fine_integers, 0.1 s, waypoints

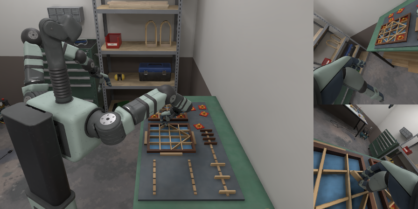R 580 -183 51, -8 6 -100, 26 96 4, 2, tips 13 31 104, 20 46 105, 5 46 105, -8 35 48. L 483 184 253, 0 0 -100, -100 0 0, 81, tips 13 10 103, 18 -89 104, 3 -89 105, -11 -90 102. Base. Camera -457 -706 834, 76 43 -48, 49 -87 1
57953,-18279,5092,-4003,-30298,-809,233,1290,3133,10417,1969,4606,10544,511,4647,10520,-820,3537,4845,48280,18404,25318,22211,-22214,-34,8060,1260,1029,10332,1775,-8899,10427,338,-8948,10526,-1056,-9013,10209,0,0,0

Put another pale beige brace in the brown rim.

57679,-18111,4268,-4105,-31700,-582,36,1382,3842,10195,1889,4225,10415,494,4357,10402,-815,3463,4918,48239,18335,25345,22214,-22218,-22,8060,1259,1028,10332,1776,-8899,10427,338,-8948,10526,-1057,-9013,10209,4,6,1
